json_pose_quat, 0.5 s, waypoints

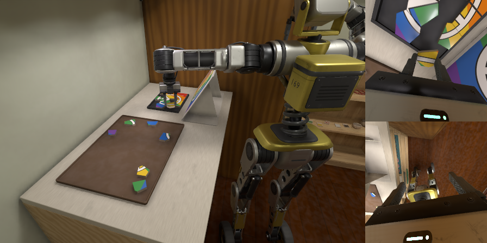R 320 -117 1258, 0 0 -100, 0 -100 0, 110. L 335 510 916, 0 -1 -100, 7 -100 1, 44. Base. Camera -667 501 1441, 84 -5 -54, -6 -100 0
{"right": {"position": [0.320, -0.117, 1.258], "rotation": [0.000, -1.000, 0.001, 0.001], "gripper": 0.110}, "left": {"position": [0.335, 0.510, 0.916], "rotation": [0.003, 0.999, 0.034, -0.002], "gripper": 0.044}, "base": [0.000, 0.000, 0.000]}

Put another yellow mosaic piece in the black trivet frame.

{"right": {"position": [0.321, -0.118, 1.258]}, "left": {"position": [0.443, 0.497, 0.911], "rotation": [0.001, 0.987, -0.163, 0.001], "gripper": 0.036}}
